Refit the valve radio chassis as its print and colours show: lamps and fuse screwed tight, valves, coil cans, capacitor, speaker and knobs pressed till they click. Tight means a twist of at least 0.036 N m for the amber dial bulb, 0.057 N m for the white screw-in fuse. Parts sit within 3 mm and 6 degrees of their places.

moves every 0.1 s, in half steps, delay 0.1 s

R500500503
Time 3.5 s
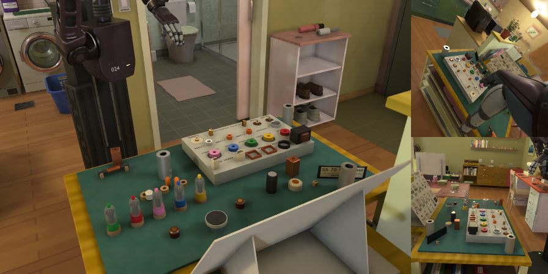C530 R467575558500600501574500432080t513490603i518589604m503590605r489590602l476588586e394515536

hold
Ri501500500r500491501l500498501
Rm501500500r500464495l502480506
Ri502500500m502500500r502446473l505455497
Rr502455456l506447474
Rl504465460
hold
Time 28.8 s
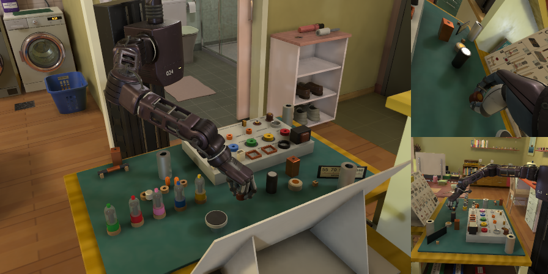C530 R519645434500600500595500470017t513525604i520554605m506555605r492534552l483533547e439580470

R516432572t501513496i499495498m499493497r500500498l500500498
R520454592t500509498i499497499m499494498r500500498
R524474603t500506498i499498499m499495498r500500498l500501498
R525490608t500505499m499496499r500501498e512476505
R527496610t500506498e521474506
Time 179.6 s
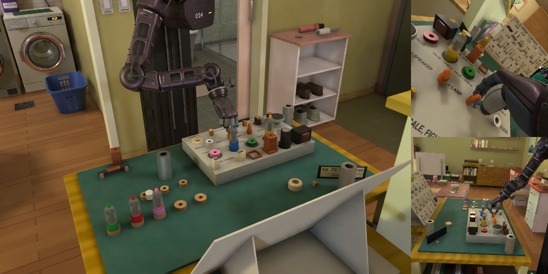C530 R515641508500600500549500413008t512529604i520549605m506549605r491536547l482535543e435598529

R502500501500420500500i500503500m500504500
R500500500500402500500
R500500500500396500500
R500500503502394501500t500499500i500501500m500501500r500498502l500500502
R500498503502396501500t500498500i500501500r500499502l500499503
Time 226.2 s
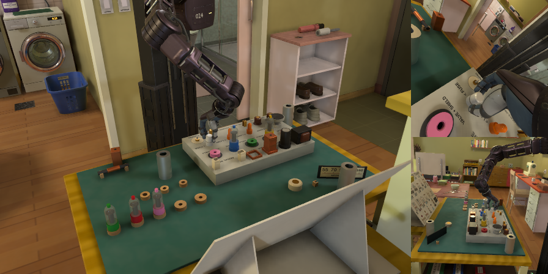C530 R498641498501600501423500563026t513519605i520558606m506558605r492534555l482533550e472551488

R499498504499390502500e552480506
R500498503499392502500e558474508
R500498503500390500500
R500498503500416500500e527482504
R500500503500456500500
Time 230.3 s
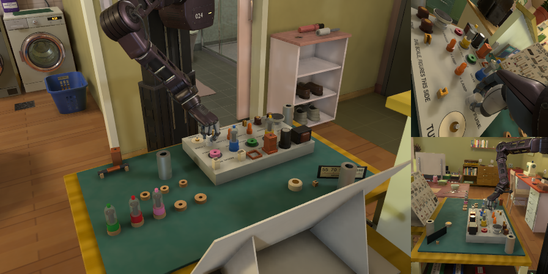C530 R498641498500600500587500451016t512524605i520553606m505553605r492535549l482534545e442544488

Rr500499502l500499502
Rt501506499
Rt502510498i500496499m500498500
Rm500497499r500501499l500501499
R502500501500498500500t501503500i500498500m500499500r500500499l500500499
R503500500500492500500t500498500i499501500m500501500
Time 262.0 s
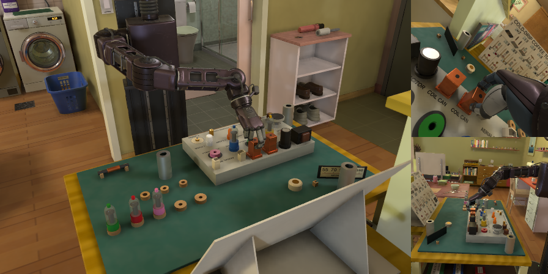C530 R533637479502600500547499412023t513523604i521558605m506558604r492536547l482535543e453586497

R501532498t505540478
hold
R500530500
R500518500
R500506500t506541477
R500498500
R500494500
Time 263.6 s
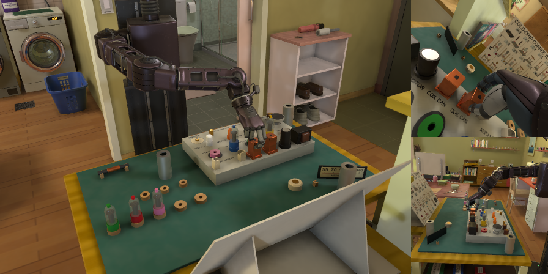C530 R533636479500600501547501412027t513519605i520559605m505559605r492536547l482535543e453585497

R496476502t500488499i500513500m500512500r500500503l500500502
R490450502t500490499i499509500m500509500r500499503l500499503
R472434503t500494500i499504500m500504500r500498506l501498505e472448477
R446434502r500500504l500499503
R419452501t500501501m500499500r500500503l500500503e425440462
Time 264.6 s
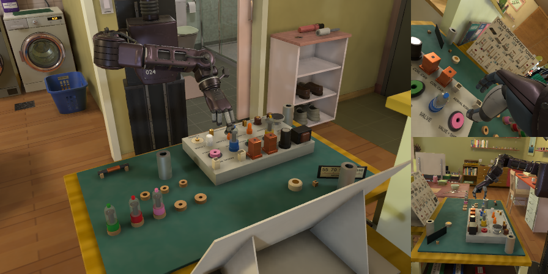C530 R503621478501600501547500412045t512510604i520568605m505568605r492534555l482533549e424560486

R388500501e405464499
R388500501e395478502
R389502502e390494505
R391502501e389498512
R391502501e387502521
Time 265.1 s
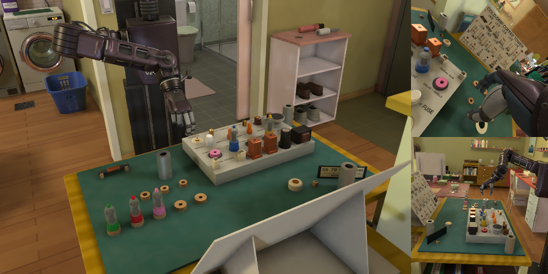C530 R474621478501600500546500411045t512510604i520568605m505568605r492534555l482533550e397556487

R391500501e384506531
R392498502
R392500502
R393504501
R396512500
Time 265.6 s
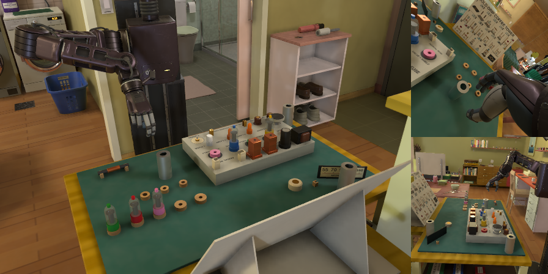C530 R446622478500600501546500411045t512510604i520568605m505568605r492534555l482533550e366560498

R403524501499500502500
R413538501
R432556501
R449568499
R467576499
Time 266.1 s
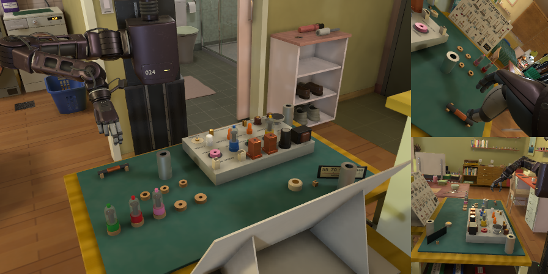C530 R423631478500600500546500411045t512510604i520568605m505568605r492534555l482533550e347572514

R480576499
R492566501
R499552502
R502528501
R502510501
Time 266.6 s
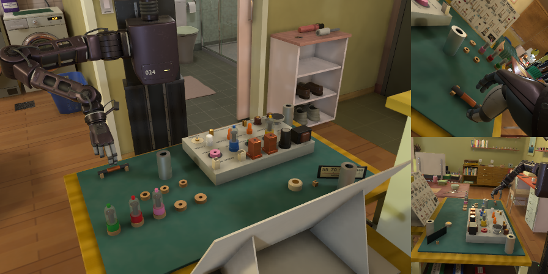C530 R419648478500600500546500411045t512510604i520568605m505568605r492534555l482533550e348578513

hold
hold
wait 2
R503498500
R504498498
hold
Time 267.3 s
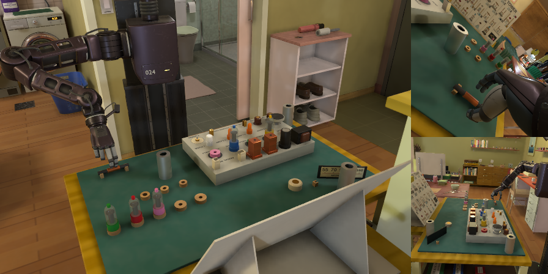C530 R419648477500600500546500411045t512510604i520568605m505568605r492534555l482533550e348578513

hold
hold
R506512499500502500500t500505500i500494500m500494500
R508526496500504500500i500490500m500490500e508522494
R507530495t500505500i500495500m500495500
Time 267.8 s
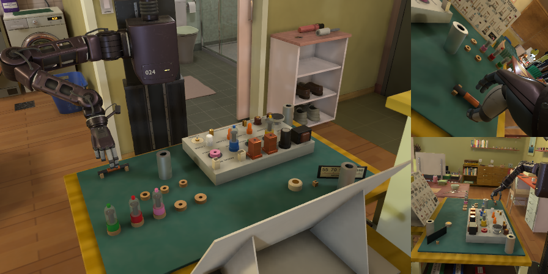C530 R420651477500600500545500411037t512513604i520563605m505563605r492534555l482533550e349580512

R504528498t500504500i500495500m500495500
R503516500t500504500
R502506501i500497500m500497500
Rt500504500
Ri500498500m500498500
Rt500503500i500496500m500496500
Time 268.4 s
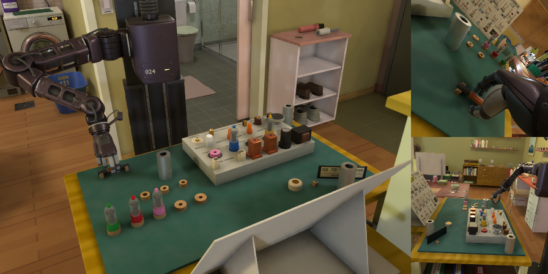C530 R420655476500600500545500410025t513520604i520558605m505558605r492534555l482533550e350582511

Rt500507500i500495500m500495500
Rt500504500i500495500m500495500
Rt500504500i500495500m500495500
Rt500504500
hold
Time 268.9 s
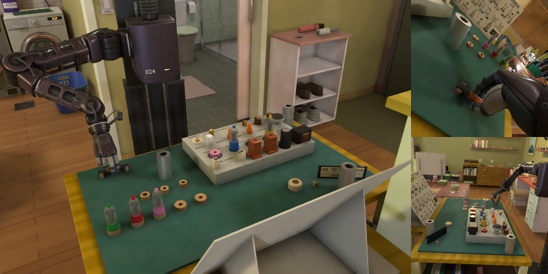C530 R420655476500600500545500411013t513525604i520551606m505551605r492534555l482533550e350582511

Rt500507498i499496498m500496498l500500499
Rt502518493i498490496m499491495r500500498l500500498
R502496501t503525489i498487495m499488494l501500498
R502474501t503522491i498488496m499489495r500500497l501500498
R504448501t503523490i498487495m500488494l501500498
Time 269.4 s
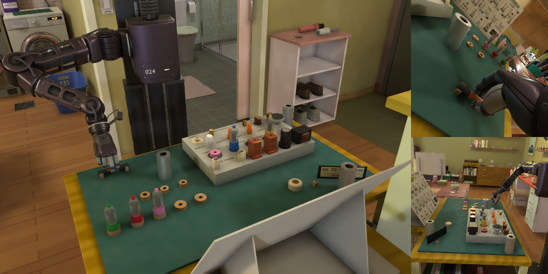C530 R420653476500600500545500410009t513528604i520550605m505550604r492534553l482533548e349581511

R514428499t502522491m500488495r500500498
R528418497t502520492i498488496m500490496r500500498l500500498
R551422498t502517493i499490496m499491496r500500498l500500498e528462469
R571436496t501515495i499492498m499493497r500500498
R592458492t501512496i499494497m499494497r500500498l500500498
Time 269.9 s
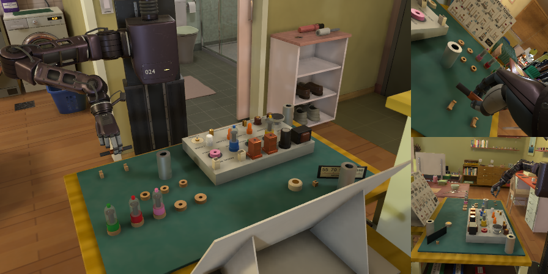C530 R430634476500600500545500411009t513527604i520549605m506550605r492534550l482533545e354573506

R603478491t501510497i499495498m499495498r500500498
R610492492t501508497i499495498m499496498l500501498
R613498492r499501498e607490435
R610500492498498499500t501512496i499494498m499494497e607490448
R610498492t502517494i498492497m499492496l500501500e611494459
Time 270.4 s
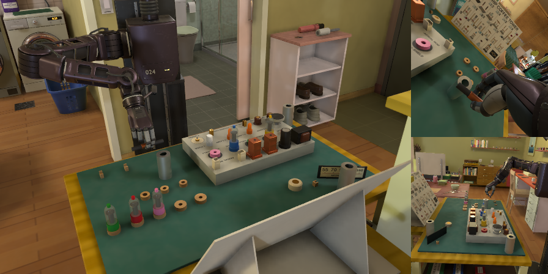C530 R457632473500600500545500411010t513526604i520550605m505550605r492535548l482534543e381570488

R610498492t502522491i498489496m500490495r500501499l500501500e606500468
R610500492t502523491e607504477
R609498493t502523490i498488495m500489495r500501500e605504485
R609498493r500501500e604508492
R607498492t502521492i498489496m498490496e601508500
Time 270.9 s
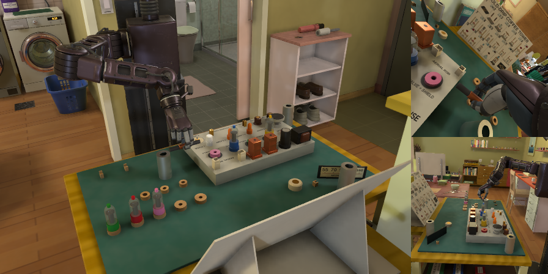C530 R485632470500600500545500411009t513528604i519549605m506550605r492536547l482535543e409570483

R610500492t502518493i499490497m498491496e600508507
R607500492t502517494i499491497e599508514
R602502493t502514495i499492497m500493497
R573514496t501512496i499493497m501494497
R541528497t501510497i499494498m501495498
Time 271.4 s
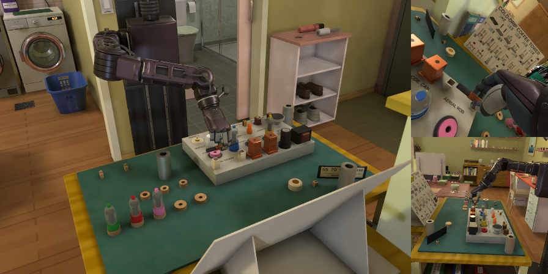C530 R511633469500600500545501411009t513527604i520549605m505550605r492536547l482535543e433574487

R514522499i499495498
R503510500t501511497m499495498
Rt501512496i499494498
Rt501514496m499493497
Rt502515495i498493498
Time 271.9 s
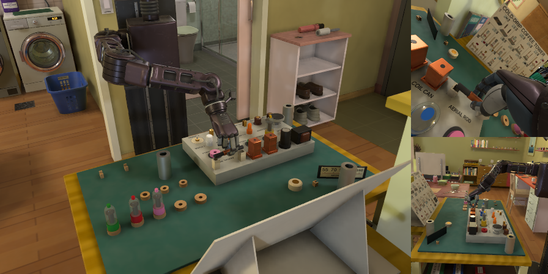C530 R513636468500600500545500411010t513527604i520549605m505550605r492536547l482535543e435576487

Rt502516494i498492497m500492496
hold
R499498504t501515495
Rm499493497
hold
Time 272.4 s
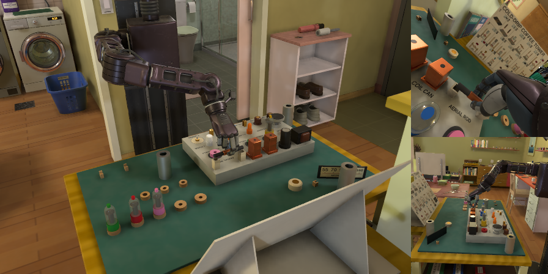C530 R512636468500600500545500411009t513527604i520549605m505550605r492536547l482535543e435576487

hold
R502504501
R503508500500502500500
R502510501
R502508501499502502500
R500506503t502514495i499493497
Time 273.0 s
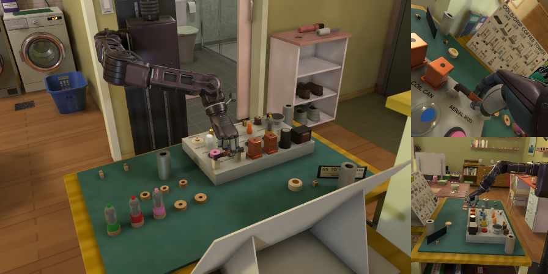C530 R513638468500600500545500410009t513527604i520549605m505550605r492536547l482535543e436577487

R500504503i499493498
hold
Rt502516494i499492497
Ri498491497m500492497
Rt501516495
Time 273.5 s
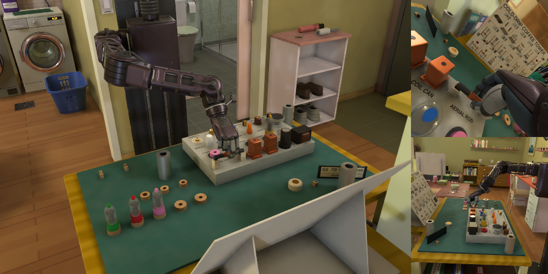C530 R513639468499600499544500410009t513527604i520549605m505550605r492536547l482535543e436577488

Rt501512497i499494498m500494498
Rt500504499i500498499m499498499
Rt500499500i501501500m499501500
Rt500498500i500503500m500503500
R500500503i500502500m500502500
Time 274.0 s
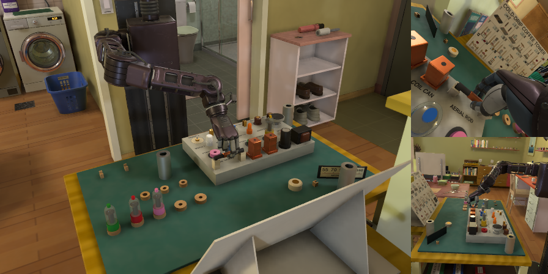C530 R513639468499600499544500410012t513526604i520551605m505551605r492536547l482535543e436578488

R500490503
R499478502
R499476502501500498500i500502500m500502500r500499502l500499502
R497480503r500499503l500499503
R499486504r500497504
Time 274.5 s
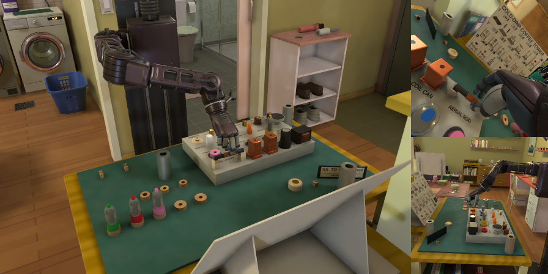C530 R513635468500600500544500410015t513525604i520553605m505553605r492535548l482535544e435576487

R500494503r500499505l501499504
hold
Rr500500503l500499503
Rt500504500i500495500m500495500r500500503l500499502
Rr500500502
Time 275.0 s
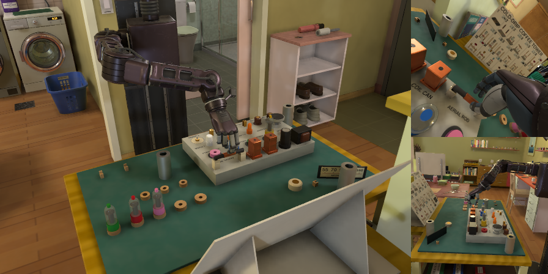C530 R512634468500600500544500410016t513525604i520554605m505554605r492534554l482533549e435575487

R500500503i500495500m500495500
R500502503t500503500i500495500m500495500
Rt500503500i500495500m500495500
R502502501t500503500i500495500m500495500
R502502501t500503501i500495500m500495500
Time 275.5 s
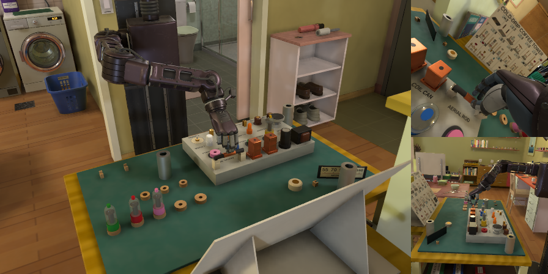C530 R512635468500600500544500410003t513530604i520546606m505546605r492534556l482532550e435576487

R500508503t500503501
R500514503t500504500
R500520503t500503499i499498499
R500526503t501514494i498493497m500494497r500500499l500501499
R499530504t504530484i495485493m499487493r500500497l501501498e504510501
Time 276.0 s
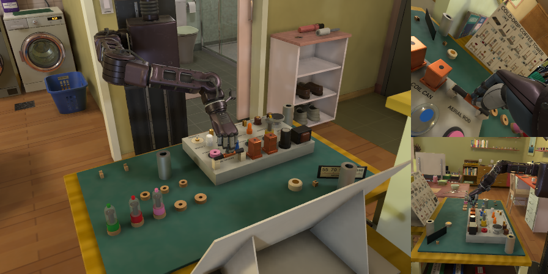C530 R513636468500600499544499410000t513533605i520542605m505541604r492534556l482532550e435577487

R501530506t506538474i493479488m498482488
R499526504t505533480i494483491m498485491l501500498
R500524503t503526485i494484492m499493495r500500498l500500498
Rt503512493i496487494m500501501r500500498l500500498
Rt502507497i497492497m500503503
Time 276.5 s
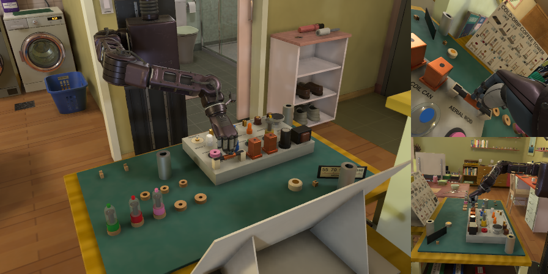C530 R513638468501600499544499410000t513545600i520539604m504531599r492534552l482533547e436577487

Rt501502500i498495498m501504504r500501499l500501499
Rt501497502i500496499m501506505l500501500
Rm501506504r500501501l500500501
Rl500499502
R499514504i499497499l500500501
R499504504t500491502i500503501m501513505r500500501l500500501
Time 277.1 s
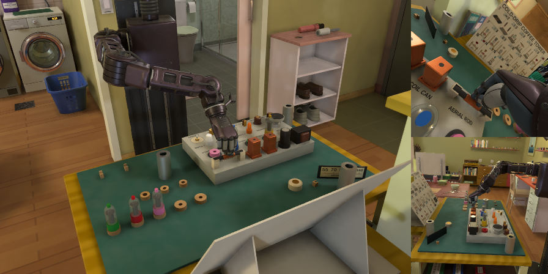C530 R513639468501600500544499410000t513543602i520540605m504532600r492535552l482533547e436577487

R499490504t500479503i501515502m502524506r500500502l500500501
R496470499t500470503i500522501m502531505
R486452491499498502500t499470503m501528505l500500501
R458456473500492500500i499516498m500518501r500500501l500500501
R430474453500488500500i499509498l500500501e423482481
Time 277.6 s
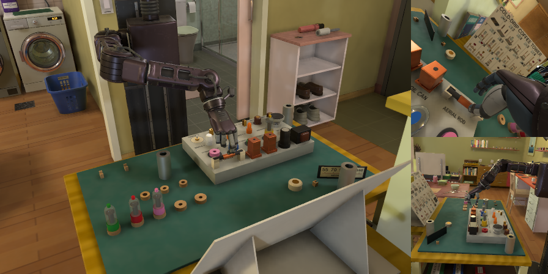C530 R509631466500600500546500411034t513515604i521562606m506562605r492535554l482533548e431573486

R413490439500486500500t500497500e412488482
R411496435500484500500r500499501l500500501e409492488
R411500435500484500500l501499501
R411500438500484500500
R413498439500484500500
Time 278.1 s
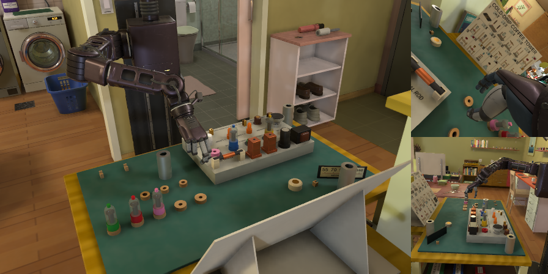C530 R486630449500600500558500418042t512512604i520566605m506567605r492534555l482533550e407572483

R413498439500486500500
R413500436500486500500e436500509
R414500437499484502500
R414498437499484502500
R411500438499484502500
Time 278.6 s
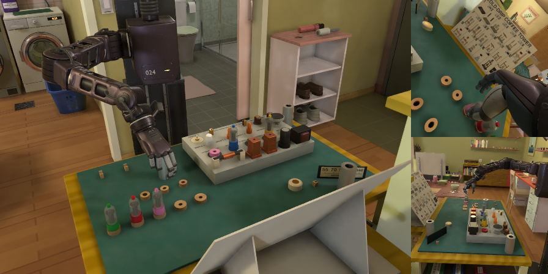C530 R463630432500600500568500427042t512512604i520566605m506567605r492534555l482532550e392574485

R411500438500484500500
R413498436500484500500
R416498439499484502500
R419500441499486502500
R437508456499488502500
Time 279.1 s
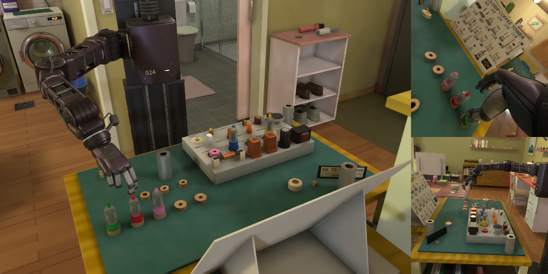C530 R441630415500600501577500437042t512512604i520566605m506567605r492534555l482532550e388580486

R460516473499492502500
R482512488
hold
hold
hold
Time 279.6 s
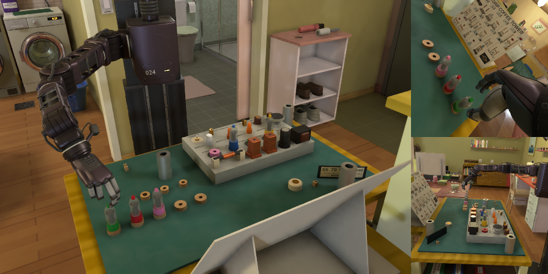C530 R435632412500600500580500439042t512512604i520566605m506567605r492534555l482532550e391583485

hold
hold
R503496503
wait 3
R503516503t500505500i500498500m500498500
R504532501t501516498i500493499m500493498r500500499l500501499
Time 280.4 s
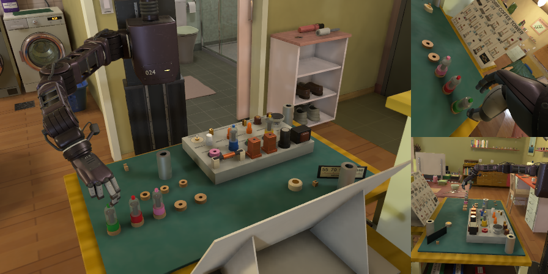C530 R435632411500600500580500439042t512512604i520566605m506567605r492534555l482532550e391584485

R504542501t500507500i500497500m500497500r499500500l500501500
R503540503t501517496i499491499m499491498r500500498l500501498
R502538504t500493501i500502501m500502501r500500501l500500501e507516501
R500532503e508512499
R500522503t500489501
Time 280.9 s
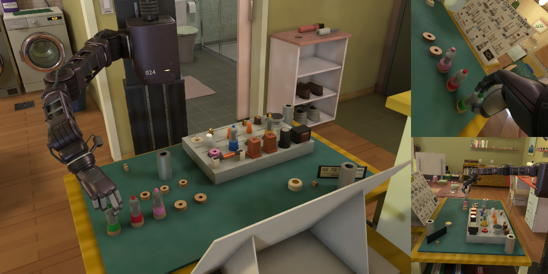C530 R436642411500600500580500439026t513522604i519561605m505561605r492534555l482533549e394588485

Rt500495501
hold
hold
Rt500501500
Rt500507500i500494500m500495500
hold
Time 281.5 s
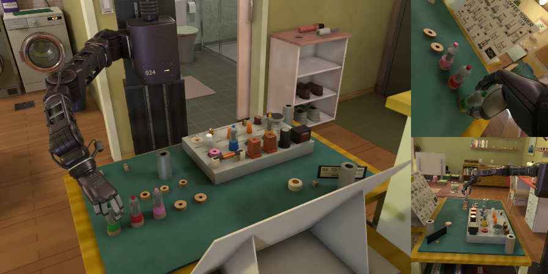C530 R436645411500600500580500439036t513515605i520564606m506564605r492534556l482533550e394589485

Ri500493500m500495500
Rt500505500i500495500m500495500
Rt500505499i500496499m500498499
Rt501518494i499491497m499493497r500500498l500500498
R502494501t502524491i498488496m499490496
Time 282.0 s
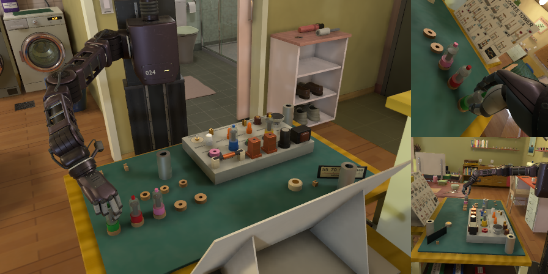C530 R436645411500600500580500439022t513522605i520556606m505557605r492534556l482533550e394589485

R502472501t502521493m500491497r500500497l501500498
R502444504i498487496m500490497l501500498
R502420504r500500498
R500408503i499488497m500491497r500500498l500500498
R500406503t502518494i499489497m500492497r500500498l500500498
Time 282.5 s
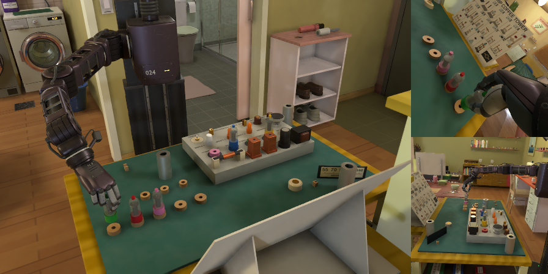C530 R436633411500600500580500439019t513524604i520556605m505556605r492534552l483533547e391582485

R503404505t502517494i499490497m500493497r500500498
R514408514500498500500t502515495r500500498l500500498e495448503
R528414526500496500500t501514496i498491498m500494498r500500498
R552440547500494500500i499492498r500501498l500501498
R572468564500494500500t502515496
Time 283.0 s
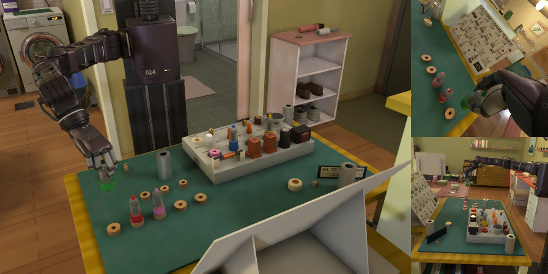C530 R439610415500600500581500441020t513523604i520556606m505556605r492534549l482533545e389570486

R583488576500492500500i499491497
R586496578500490500500t502516495r499501499l500501499e497484503
R589498578500490500500e510480500
R589498578500492500500
R587498579501492498500t502517495m499493498r500501499
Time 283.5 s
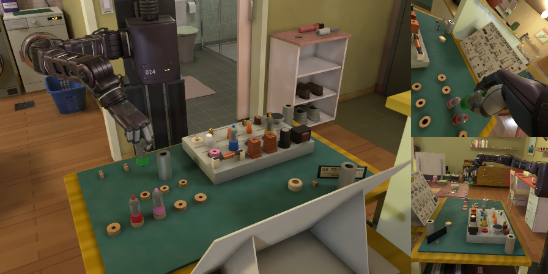C530 R461608433500600499585500447020t513523604i521556605m506556605r491535548l482535543e390565486

R586498578501490498500
R584498577500490500500t502518494i498490497
R587498577500490500500m500493497e548480495
R587500577500492500500e555478496
R587500577500492500500t502517495e559484497
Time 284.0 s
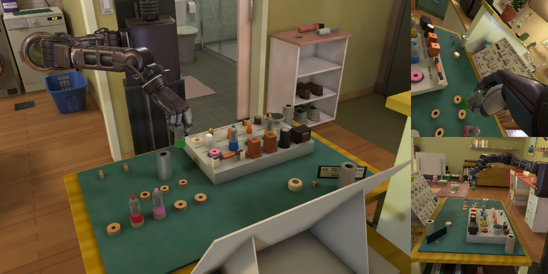C530 R483607453500600500589500454019t513524604i520556605m505556605r492536547l482535543e401561485

R586498578501492498500e564488498
R586498578501490498500t502518494i498489497e568486502
R587498579500490500500
R589500578500490500500
R587498577500492500500
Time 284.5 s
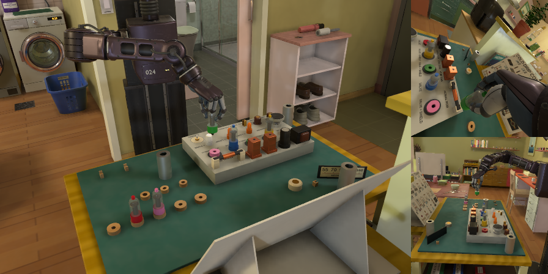C530 R505608473500600500592500461019t513523604i520556605m505556605r492536547l482535543e419558486

R584500577500492500500
R584500577498492499500e582494523
R584504577500490500500t501517495
R575524566500492500500e574534520
R558546553501494498500e558570508
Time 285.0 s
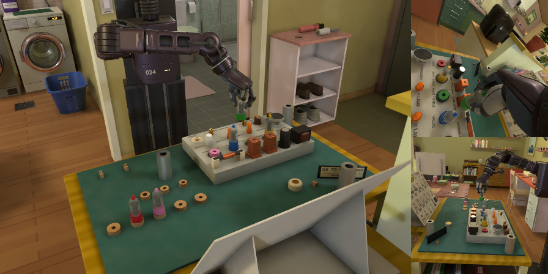C530 R527608492499600500595501468019t513523604i520556605m505556605r492536547l482535543e440560491

R534566531e536586501
R514574514e517578498
R503570505t502516495i499490497m500494498e504572495
R500554503e500562500
R499530502i499491497
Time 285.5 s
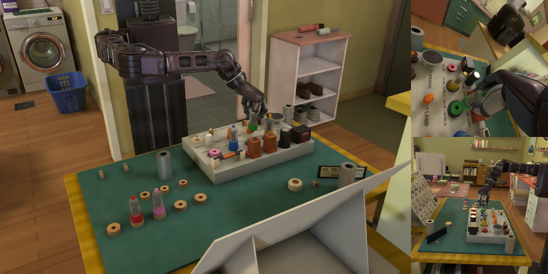C530 R534625497500600501595500470019t513523604i520556605m505556605r492536547l482535543e445579491

R499512502
hold
Rt501517495i498490497
Rt502518494i498489497m500493498
Rt502519494
